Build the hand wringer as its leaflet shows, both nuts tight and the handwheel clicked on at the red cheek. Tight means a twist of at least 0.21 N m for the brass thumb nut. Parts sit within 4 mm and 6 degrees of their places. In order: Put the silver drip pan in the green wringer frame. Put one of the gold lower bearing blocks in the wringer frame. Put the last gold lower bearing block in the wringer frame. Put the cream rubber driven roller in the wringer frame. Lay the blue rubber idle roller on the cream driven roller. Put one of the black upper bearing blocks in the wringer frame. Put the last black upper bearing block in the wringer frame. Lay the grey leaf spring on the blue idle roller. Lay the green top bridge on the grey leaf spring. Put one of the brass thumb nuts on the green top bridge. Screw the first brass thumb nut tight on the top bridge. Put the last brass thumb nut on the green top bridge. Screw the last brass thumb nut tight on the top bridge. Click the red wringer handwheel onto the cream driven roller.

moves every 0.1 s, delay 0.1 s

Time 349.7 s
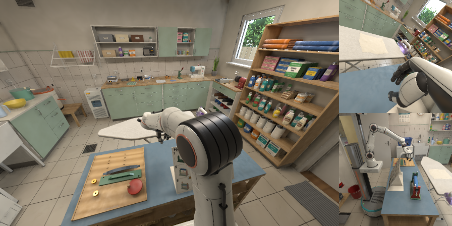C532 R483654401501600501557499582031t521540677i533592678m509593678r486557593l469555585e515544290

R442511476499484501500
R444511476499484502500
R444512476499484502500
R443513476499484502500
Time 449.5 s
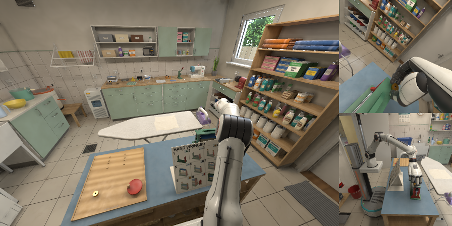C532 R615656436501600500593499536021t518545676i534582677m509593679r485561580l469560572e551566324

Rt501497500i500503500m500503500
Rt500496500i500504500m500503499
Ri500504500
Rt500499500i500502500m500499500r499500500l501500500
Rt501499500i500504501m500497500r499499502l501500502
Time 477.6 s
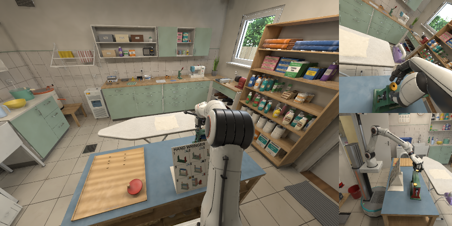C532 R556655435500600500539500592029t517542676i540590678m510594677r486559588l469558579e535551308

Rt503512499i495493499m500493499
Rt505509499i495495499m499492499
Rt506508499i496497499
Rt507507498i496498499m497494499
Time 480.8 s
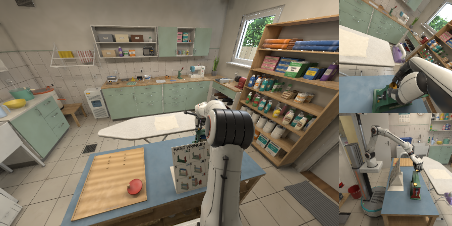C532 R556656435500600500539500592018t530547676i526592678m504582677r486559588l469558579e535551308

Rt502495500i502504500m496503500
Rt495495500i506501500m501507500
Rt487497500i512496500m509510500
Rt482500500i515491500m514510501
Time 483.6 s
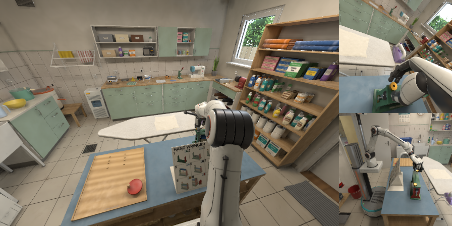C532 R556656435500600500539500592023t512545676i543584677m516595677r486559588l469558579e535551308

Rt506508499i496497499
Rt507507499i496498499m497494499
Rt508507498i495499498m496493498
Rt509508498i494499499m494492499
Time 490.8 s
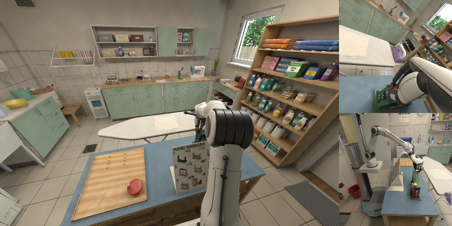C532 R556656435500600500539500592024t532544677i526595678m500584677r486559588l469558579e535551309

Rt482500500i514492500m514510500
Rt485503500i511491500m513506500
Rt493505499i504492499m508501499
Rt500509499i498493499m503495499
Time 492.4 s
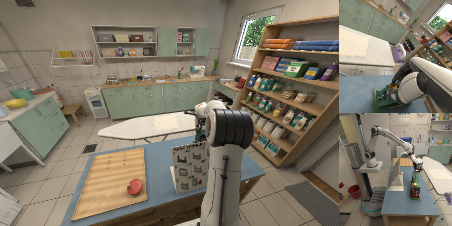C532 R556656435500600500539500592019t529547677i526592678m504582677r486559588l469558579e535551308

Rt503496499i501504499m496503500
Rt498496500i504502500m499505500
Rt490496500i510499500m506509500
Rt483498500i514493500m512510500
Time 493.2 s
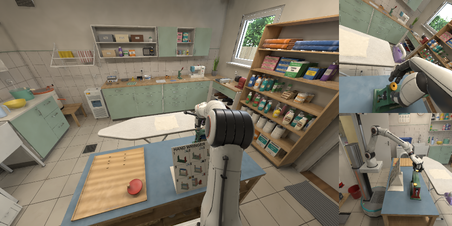C532 R556656435500600500539500592026t512543676i543586678m515596677r486559588l469558579e535551308

Rt504511499i495494499m499493499
Rt506508499i496496499m499494499
Rt507507499i496498499m497494499
Rt508507498i495499499m496493498
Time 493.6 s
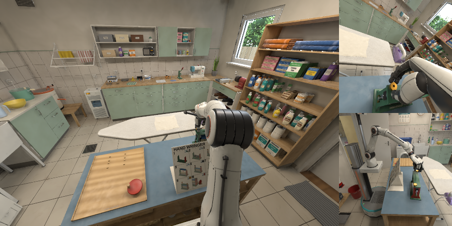C532 R556656435500600500539500592019t513548677i540584678m516592677r486559588l469558579e535551308

Rt510507498i494499499m494492498
Rt510508497i493499498m494491498
Rt510509497i493498498m494491498
Rt509510497i493497498m495491498
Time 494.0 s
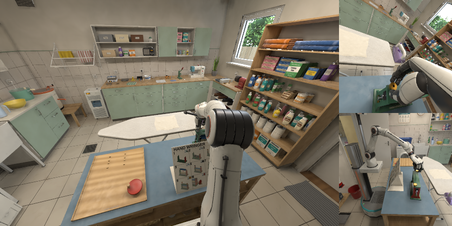C532 R556656435500600500539500592021t521546677i534589678m510589677r486559588l469558579e535551308

Rt507511498i494496499m496491499
Ri495496499
Rt503499500i498502500m496500500
Rt503496500i500504500m495502500
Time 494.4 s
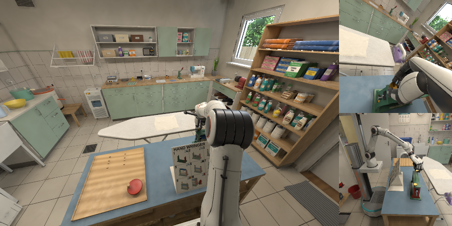C532 R556656435500600500539500592018t530547677i526592678m504582677r486559588l469558579e535551309

Rt501495500i503504500m497504500
Rt494495500i508500500m503507500
Rt486497500i513495500m510510500
Rt482500499i514491499m514510500
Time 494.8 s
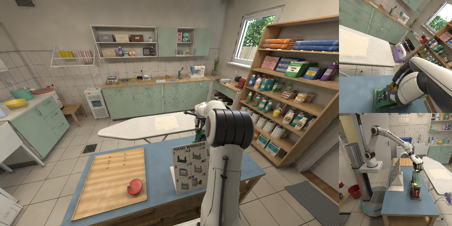C532 R556656435500600500539500592027t530542677i529596678m501586677r486559588l469558579e535551309

Rt486503499i510491499m512506500
Rt494506499i503493499m507500499
Rt501510499i497493499m502494499
Rt504512499i495493499m500492499
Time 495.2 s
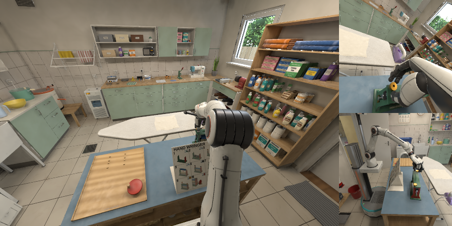C532 R556656435500600500539500592024t512544676i543585677m516595677r486559588l469558579e535551308

Rt505508499i496496499m499493499
Rt506507499i496497500m498494499
Rt507507498i495498499m496494498
Rt509507498i494499499m494493498
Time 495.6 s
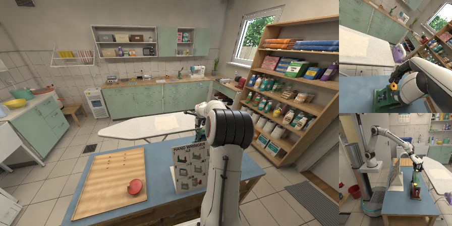C532 R556656435500600500539500592019t514547676i540584677m517592677r486559588l469558579e535551308

Rt510508498i493499498m493492498
Rt510509498i493499499m494491499
Rt509510498i493498499m495491499
Rt508510498i493497499m496491499
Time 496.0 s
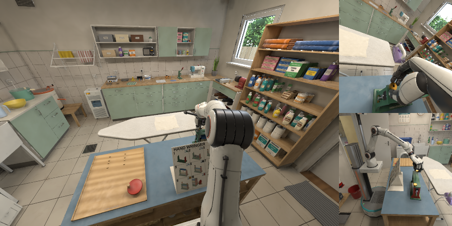C532 R556656435500600500539500592021t522546677i533589678m509588677r486559588l469558579e535551308

Rt506511497i494496498m497492498
Rt504500499i497501499m497498500
Rt503497499i500504499m495502500
Rt502496500i501504500
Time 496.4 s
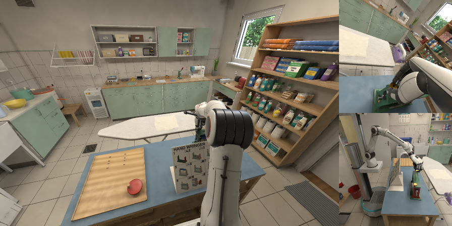C532 R556656435500600500539500592018t531547677i525592678m503582677r486559588l469558579e535551309

Rt497496500i506502500m500506500
R500499499t488496500i511497500m507509500
Rt482498500i515492500m513511500
Rt483501500i512491500m514508500
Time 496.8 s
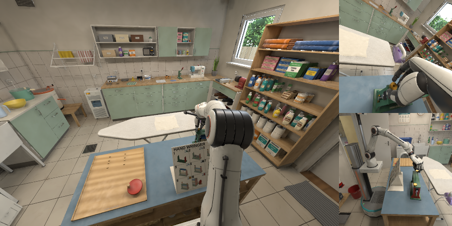C532 R556656435500600500539500592028t527542676i532595677m502588677r486559588l469558579e535551309

Rt491505500i505492500m509502500
Rt499509499i499493499m504496499
Rt503512499i495493499m500492499
Rt506509499m499492499
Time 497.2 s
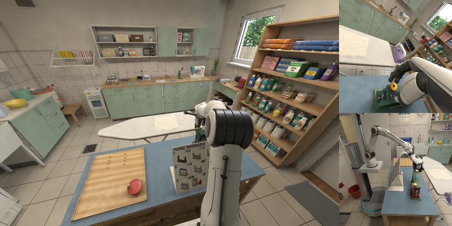C532 R556656435500600500539500592022t512546676i542584677m516594677r486559588l469558579e535551309

Ri496497499
Rt507507498i496498499m497494498
Rt508508498i495499499m495493498
Rt510508498i494499499m494492499
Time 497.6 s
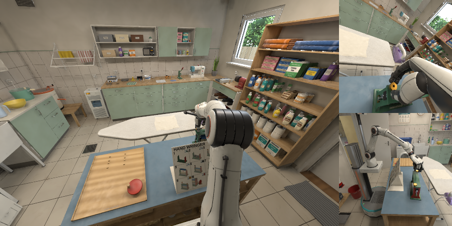C532 R556656435500600500539500592020t514547677i539585678m516591677r486559588l469558579e535551309

Rt510509498i493499499m494491499
Rt510509497i492498498m494491498
Rt508510497i493497498m495491498
Rt506511497i494496498m497492498
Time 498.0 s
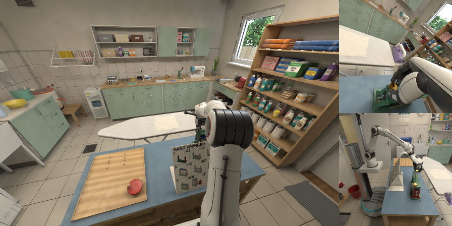C532 R556656435500600500539500592021t524546677i531590678m508586677r486559588l469558579e535551309

Rt504501500i497501500m497497500
Rt504499500i499503500m496500500
Rt503497500i500505500m495502501
Rt500496499i503503499m498504500
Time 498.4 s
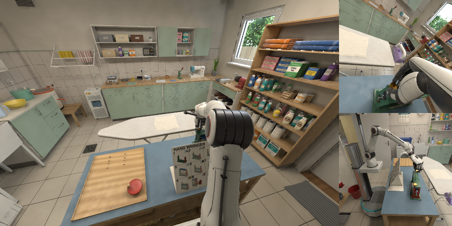C532 R556656435500600500539500592020t530546677i526593678m502582677r486559588l469558579e535551309

Rt492496500i509499500m504508500
Rt484497500i514494500m511511500
Rt482500500i514491500m514510500
Rt488503500i508491500m511505500
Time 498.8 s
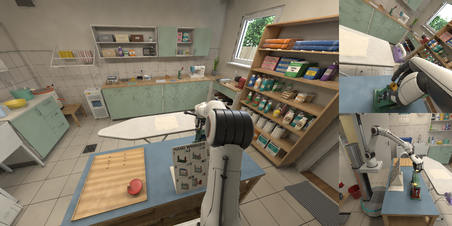C532 R556656435500600500539500592029t524542677i535593678m505591677r486559588l469558579e535551309

Rt496507499i501493499m506498499
Rt502511499i496493499m502493499
Rt503512499i495494499m500492499
Rt505508499i496496500m499494499
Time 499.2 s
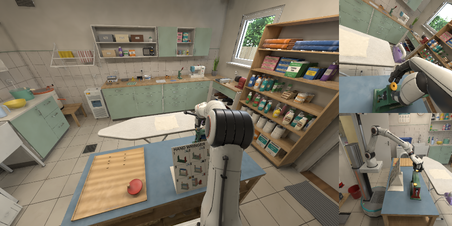C532 R556656435500600500539500592022t512546676i542584677m516594677r486559588l469558579e535551309

Rt506508498i496497499m498494498
Rt508507498i496498499m496493499
Rt509508497i495499498m494493498
Rt510508497i493499498m493492498
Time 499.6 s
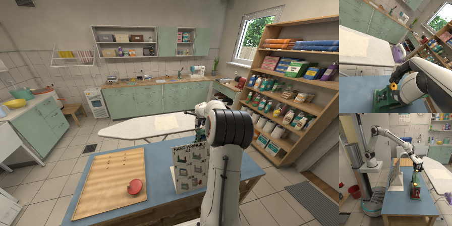C532 R556656435500600500539500592020t515547677i538585678m515591677r486559588l469558579e535551309

Rt510509497i492499498m493491498
Rt510510498i492498499m495490499
Rt508511498i493497499m496491499
Rm498492499
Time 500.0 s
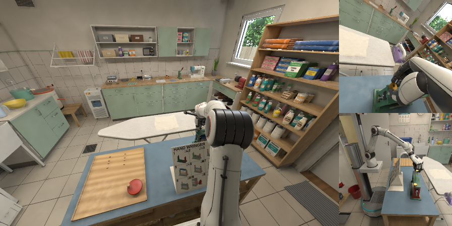C532 R556656435500600500539500592020t525546676i530591678m506585677r486559588l469558579e535551309

Rt503500500i498502500m497499500
Rt503496500i500504500m495502500
Rt501496500i502504500m496504500
Rt495495500i507501500m501507500
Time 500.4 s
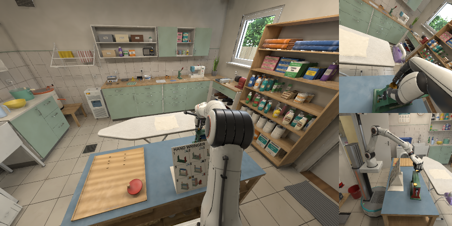C532 R556656435500600500539500592021t531546677i525594678m501582677r486559588l469558579e535551309

Rt487497500i512496500m509510500
Rt482499500i514492500m514510500
Rt485502500i511491500m513507500
Rt493505499i504492499m508501499
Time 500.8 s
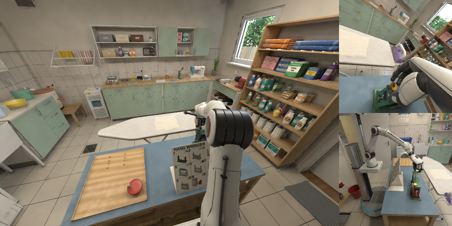C532 R556656435500600500539500592029t519541677i538591678m509593677r486559588l469558579e535551309

Rt500510499i498493499m503495499
Rt503512498i495493498m500492499
Rt505509499i496496499m499493499
Rt506508499
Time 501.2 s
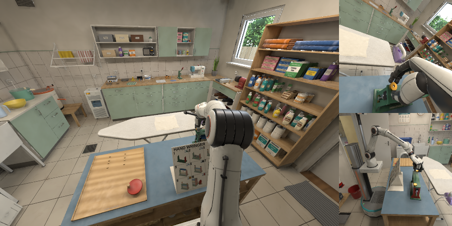C532 R556656435500600500539500592019t513547676i541583677m517592677r486559588l469558579e535551309

Rt507508498i496498499m497494498
Rt508508498i495499499m495493499
Rt510508498i493500499m493492499
Rt511509498i492499499m493491499
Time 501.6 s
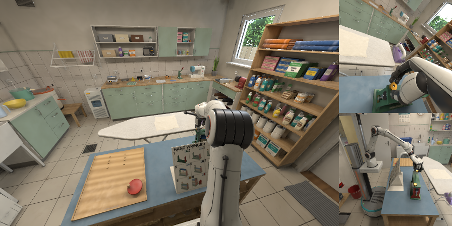C532 R556656435500600500539500592020t516547677i538586678m514591677r486559588l469558579e535551309

Rt510510497i492498498m494490498
Rt508510497i493497498m496491498
Rt506511497i495496498m497492498
Rt504501500i497501500m497498501
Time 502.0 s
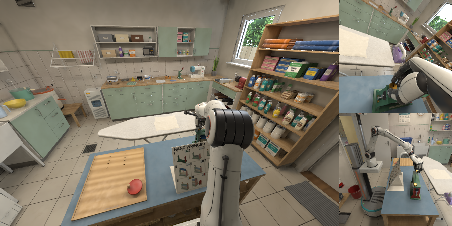C532 R556656435500600500539500592020t527546677i528591678m505584677r486559588l469558579e535551309

Rt503498500i499504500m495501501
Rt503496500i500505500m496503501
Rt498496500i504502500m499505500
Rt490496500i510498500m506509500
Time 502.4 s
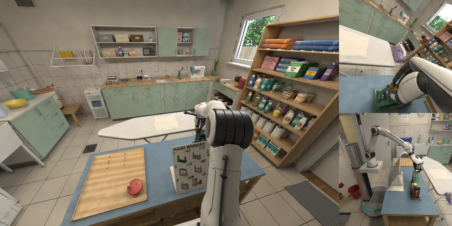C532 R556656435500600500539500592023t532545677i525595678m500583678r486559588l469558579e535551309

Rt483498500i515493500m512510500
Rt482501500i514490500m514509500
R500500499t489504499i507491499m510503499
Rt497508499i500493499m505497499
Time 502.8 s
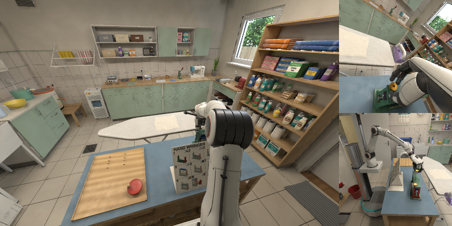C532 R556656435500600500539500592029t516542677i541590678m511595678r486559588l469558579e535551309

Rt503511499i495493499m501493499
Rt504511498i495494499m500493499
Rt506508499i496497500m499494499
Rt507507498i496498499m497494498
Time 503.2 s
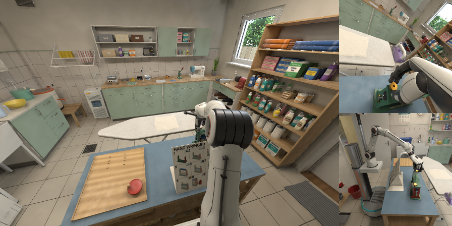C532 R556656435500600500539500592018t512547677i540583678m517592677r486559588l469558579e535551309

Rt508507498i495499498m495493498
Rt510508497i494499498m494492498
Rt511509498i493499499m494492499
Rt510510498i493499499m494491499
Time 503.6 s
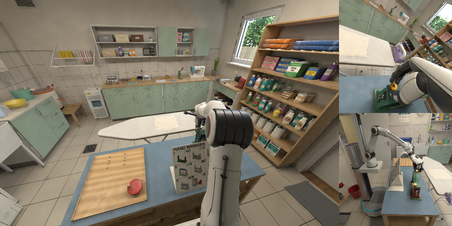C532 R556656435500600500539500592021t517546677i536587677m512590677r486559588l469558579e535551309

Rt509510498i493498499m495491499
Rt507511497i494497498m496491498
Rt505511497i495496498
Rt504499500i498502500m496500500
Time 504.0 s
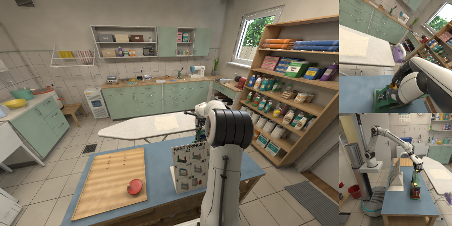C532 R556656435500600500539500592019t528546677i527591678m505583677r486559588l469558579e535551309

Rt503496500i500505500m495503500
Rt501496500i503504500m497504500
Rt493495500i508501500m503507500
Rt486497500i513495500m510510500
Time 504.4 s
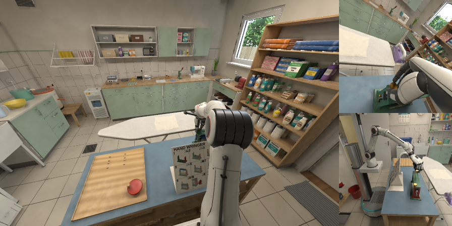C532 R556656436500600500539500592025t532544677i526596677m500584677r486559588l469558579e535551309

Rt482500500i514491500m514510501
Rt486503500i510491500m512506500
Rt494506499i503492499m507499499
Rt501510499i497493499m502494499
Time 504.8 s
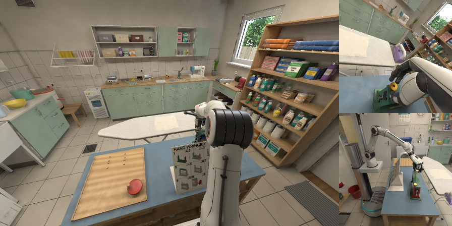C532 R556656435500600500539500592028t513542677i542588678m514595677r486559588l469558579e535551309

Rt504512498i495493499m500492499
Rt505509499i496496500m499493499
Rt506508498i496498499
Rt507508498i496499498m496494498
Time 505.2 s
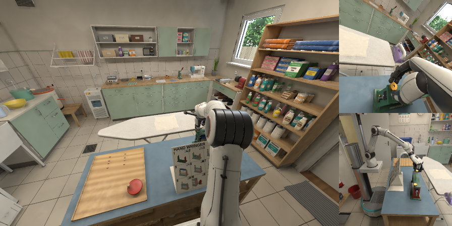C532 R556656435500600500539500592019t513547677i540583678m517592677r486559588l469558579e535551309

Rt509508498i495499499m494493499
Rt510508498i493500499m493492499
Rt511509498i492499499m494491499
Rt510510497i492498498m494491498
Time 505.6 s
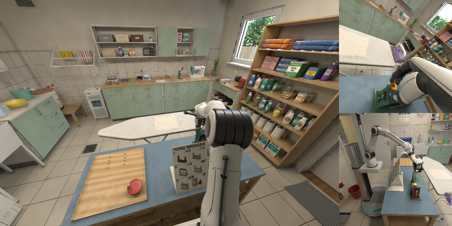C532 R556656435500600500539500592021t519546677i535588678m511589677r486559588l469558579e535551309

Rt508511497i493497498m496491498
Rm497492498
Rt503500500i498501500m497498501
Rt503497500i500504500m495502501
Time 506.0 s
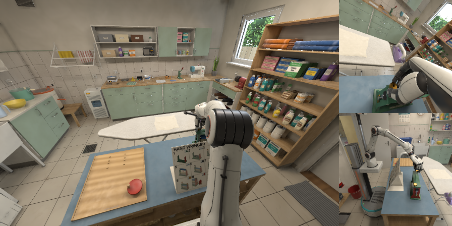C532 R556656435500600500539500592019t529547677i526592677m504582677r486559588l469558579e535551309

Rt502496500i501505500m496503500
Rt497496500i505502500m500506500
Rt489496500i511497500m507509500
Rt483499500i515492500m513510500
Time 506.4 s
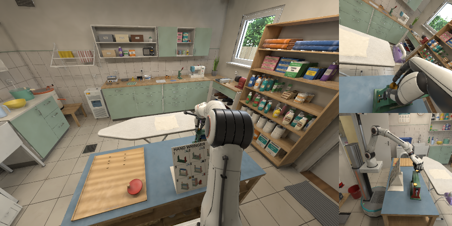C532 R556656436500600500539500592026t531543677i527596678m500585677r486559588l469558579e535551309

Rt483501500i512490500m514508500
Rt491505499i505492499m509502499
Rt499509499i499493499m504496499
Rt503512498i495493499m501493499
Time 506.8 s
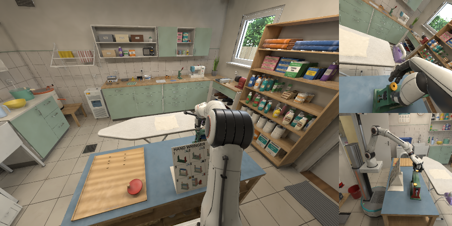C532 R556656435500600500539500592026t512543677i543586677m515595677r486559588l469558579e535551309

Rt505509499i496495500m499493499
Rt506508499i496497500m499494499
Rt507508499i496498499m497494499
Rt508508498i495499498m495493498
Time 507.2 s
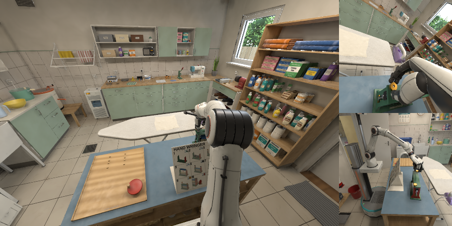C532 R556656436500600500539500592019t513547677i540583678m516592677r486559588l469558579e535551309

Rt510508497i494500498m494492498
Rt510509497i493499498m493491498
Rt510510498i492498499m494491499
Rt508510498i493497499m495491499
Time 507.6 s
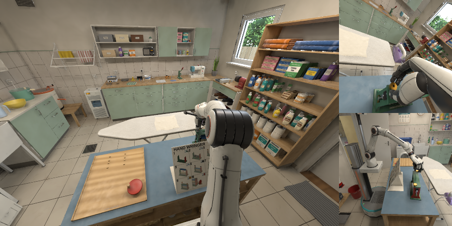C532 R556656435500600500539500592021t521546677i534589678m510588677r486559588l469558579e535551309

Rt507511498i494497499m497491499
Rt504501500i496501500m497497500
Rt503498500i499503500m496500500
Rt503496500i500505500m496503500
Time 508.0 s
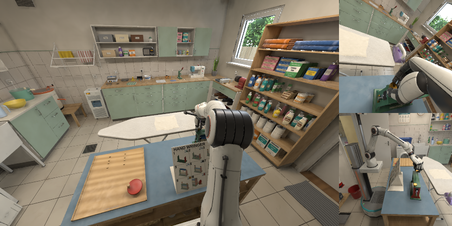C532 R556656435500600500539500592019t530547677i525592678m504582677r486559588l469558579e535551309

Rt500496499i503503499m498504499
Rt492496500i509499500m504508500
Rt484498500i514494500m511510500
Rt482501500i514491500m514510501
